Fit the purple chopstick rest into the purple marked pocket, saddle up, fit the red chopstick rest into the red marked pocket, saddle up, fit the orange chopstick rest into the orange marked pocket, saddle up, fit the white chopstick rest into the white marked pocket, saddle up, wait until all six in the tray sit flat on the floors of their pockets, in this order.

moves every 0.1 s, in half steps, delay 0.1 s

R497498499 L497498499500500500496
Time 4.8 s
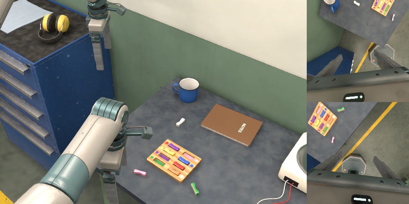C542 R478706392500600500490500401128e439641316 L457687519500600500490500401128e380616557

L489500504500498496500
L475504512498496490490
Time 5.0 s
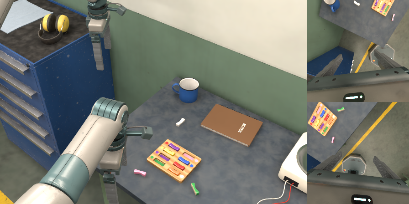C542 R478706392500600500490500401128e439641317 L457688520501600500490500401128e380616557

L462510519499494485500e449566545
L455512523498492484500e446594555
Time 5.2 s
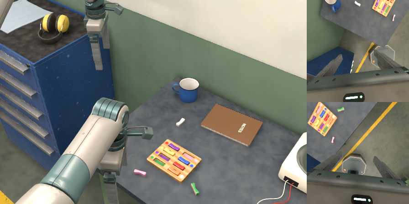C542 R478706392500600500490500401128e439641317 L454688521505600499492500400118e375621561

L453516524500490483500
L459516522500490483492
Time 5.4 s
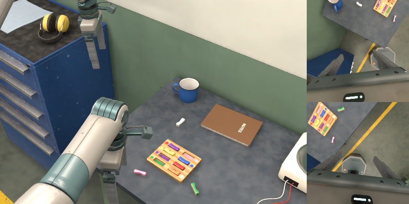C542 R478706393500600500490500401128e439641317 L451689523509600499494499400118e372626564

R499500496 L468514516501492487500e475616535
L476510511501494491500e494604524
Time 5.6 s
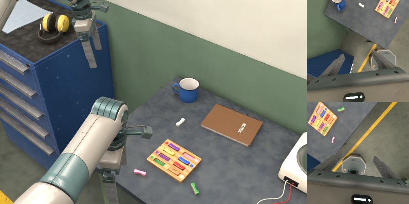C542 R478706393500600500490500401128e439641317 L448691525515599499497499400110e367637569

L481506507500496496500e511590513
L486504503500498496500
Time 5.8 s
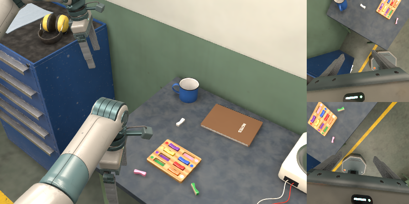C542 R478706392500600500490500401128e439641316 L446692526518598499498499400110e367651572

L490504502500498496500
L493504498502498495500e503524503
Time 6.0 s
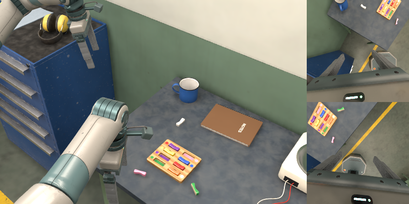C542 R478706392500600500490500401128e439641316 L446692526519598499499499400110e370660572

L492502501505498496500e480478503
R497498497 L487502505505496496500e459452505
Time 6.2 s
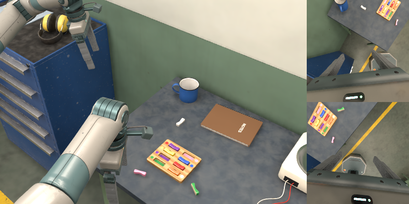C542 R478706393500600500490500401128e439641317 L446693526520598500499500400110e368659572

L481504507500496496500e456470504
L481508507498494494500e456482504
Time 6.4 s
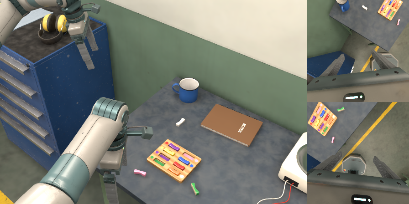C542 R478706392500600500490500401128e439641317 L445693527521598501500501400110e366657572

L484510508498496494500e460486502
L488508507498496494500e467490502
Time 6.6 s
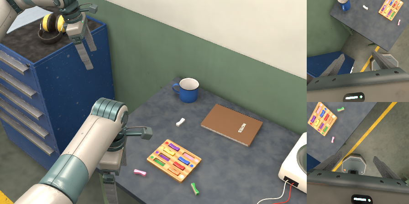C542 R478706392500600500490500401128e439641316 L443694528523597501502500400110e360654573

L489506504500496496500e470484501
L488504502500496496500e470484501
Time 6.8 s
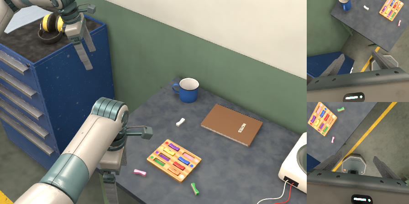C542 R478706392500600500490500401128e439641317 L442695528525597501503500400110e357652573

L487516500501490491491e459476498
L487538500502480482500
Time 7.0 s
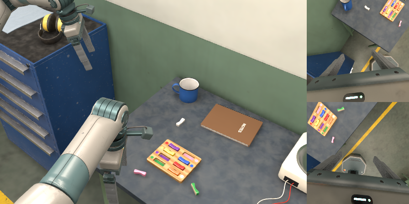C542 R478706392500600500490500401128e439641316 L442696529527596502505500400104e354650573

L500560489501470480489
L527572470501466485500
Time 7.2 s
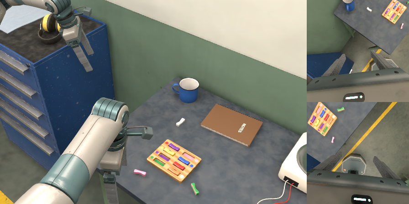C542 R478706392500600500490500401128e439641316 L441701529532595505514500401093e349647572

L556572451500466494492
L578568441499468503500
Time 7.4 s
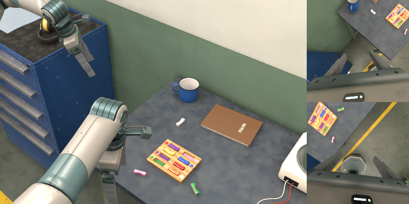C542 R477705392500600500490500401128e439641316 L445707525534594508524500403085e356652573

L587562435498472507492
L588554433497474510500
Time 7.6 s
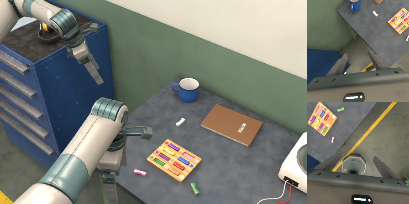C542 R478706392500600500490500401128e439641317 L453713520531594510532499405077e372665572

L588548428497478510492e675632436
L590544428496478512500e656592431
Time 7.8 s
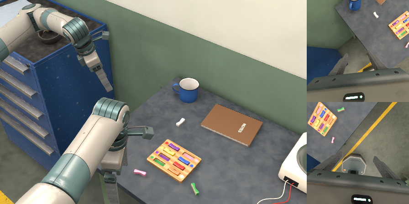C542 R478706393500600500490500401128e439641317 L461718514527596511539499408069e388678567

L592544427496480512491e640550428
L594542426494480513500e624514432
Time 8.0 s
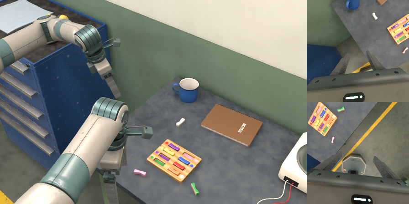C542 R478706392500600500490500401128e439641316 L469722508522597511545500411060e400684561

L595542428493480511495e611502432
L595540428492480512500e604500429
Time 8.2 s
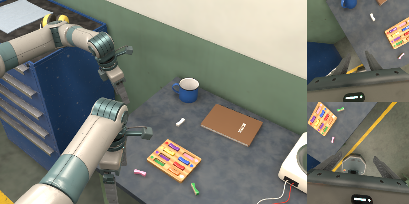C542 R478706392500600500490500401128e439641316 L477726501518598510550500414055e410684555

L595540428492482512500e598504425
L595538428491482510500e595510417
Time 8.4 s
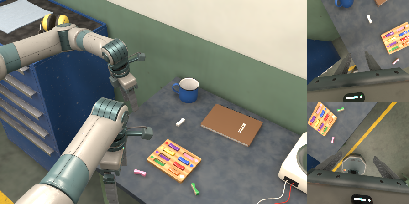C542 R478706392500600500490500401128e439641316 L485730495513599509555500417055e419684548

L597538427491482510500e590518410
L596540425490480508500e587522403
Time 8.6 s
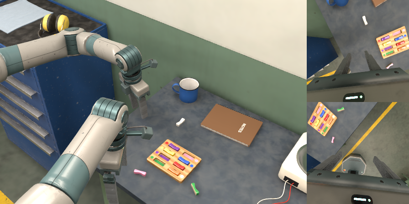C542 R478706392500600500490500401128e439641317 L492732491510599508559500419055e423684545

L594542426490478508500
L594544426490478508500
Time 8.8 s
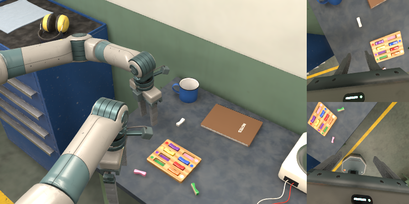C542 R478706392500600500490500401128e439641317 L500736484506600505563500423055e431686537

L592542431491478505500
L583542437493478505500
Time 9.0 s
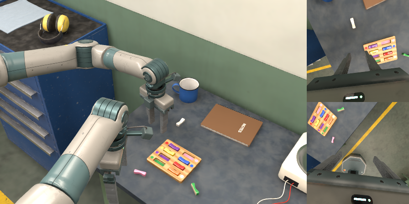C542 R478706392500600500490500401128e439641317 L508740478502600503569500427055e437688528

L568536447496480501500
L551530459497484499500
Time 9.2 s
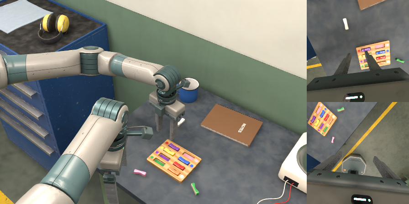C542 R478706392500600500490500401128e439641317 L516743472500600501573501432055e443689519

L535522474499488498500
hold
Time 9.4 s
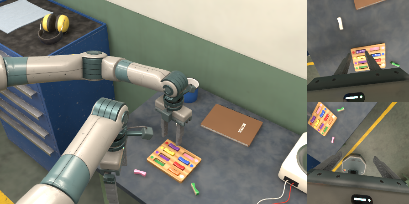C542 R478706392500600500490500401128e439641317 L521747468500600500577501436055e447690510

hold
hold
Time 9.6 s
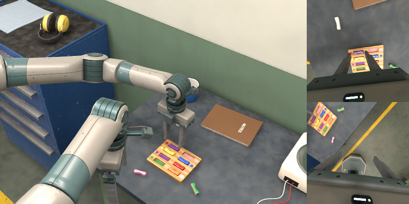C542 R478706392500600500490500401128e439641317 L522747468500600500578501437055e447690509

L497498499499500498500
hold
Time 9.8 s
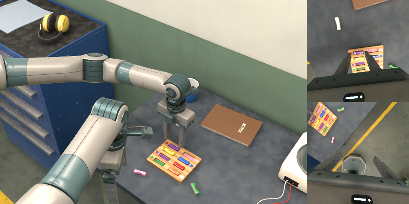C542 R478706392500600500490500401128e439641317 L522747468500600500578500437055e447690509

L499500496
L499508496
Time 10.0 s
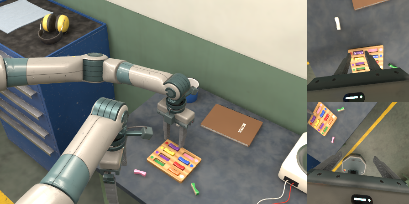C542 R478706392500600500490500401128e439641317 L522747468500600500578500437055e447690509

L498514494
L498518494
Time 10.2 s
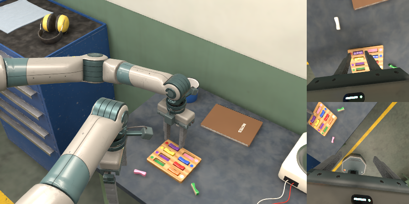C542 R478706392500600500490500401128e439641317 L522749467500600500578500437055e447691509

L499518496500502500500
L499520496
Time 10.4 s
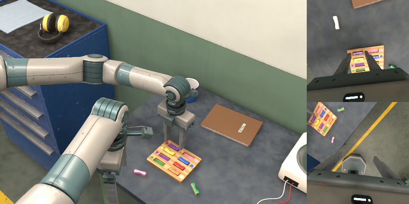C542 R478706392500600500490500401128e439641317 L522750467500600500578500437055e447691509

L497518499
L497514499
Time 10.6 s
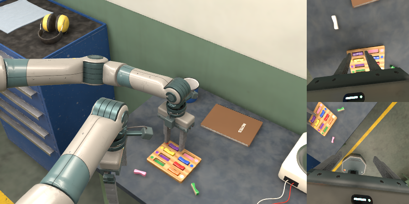C542 R478706392500600500490500401128e439641317 L522753467500600500577500436055e447693508

L497508499
L497504499
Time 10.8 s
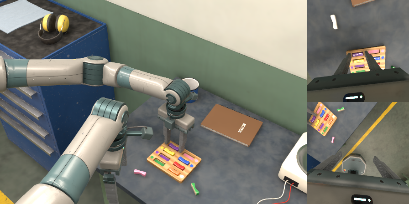C542 R478706392500600500490500401128e439641317 L522754467500600500577500436055e447693508

hold
hold
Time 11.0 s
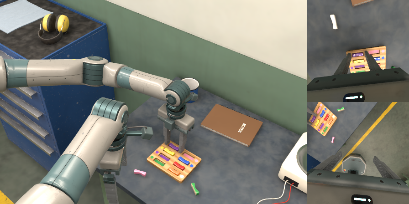C542 R478706392500600500490500401128e439641317 L522754467500600500577500436055e447694508

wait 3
L497496497
L494494496
hold
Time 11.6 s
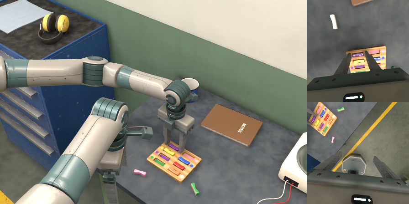C542 R478706392500600500490500401128e439641317 L522754467500600500577500436055e447694508

hold
hold
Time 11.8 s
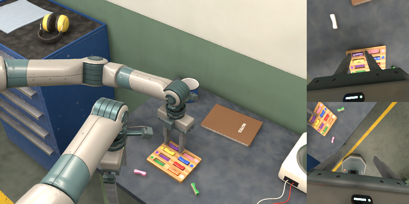C542 R478706392500600500490500401128e439641317 L522754467500600500577500436055e447694508

L497500499
hold
L497500499
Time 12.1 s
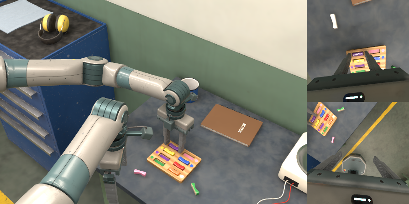C542 R478706392500600500490500401128e439641317 L522754467500600500577500436055e447694508

hold
hold
L497498499500500500485
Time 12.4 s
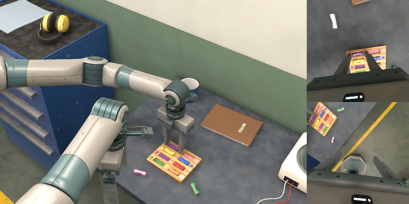C542 R478706392500600500490500401128e439641317 L522754467500600500577500436055e447694508

hold
hold
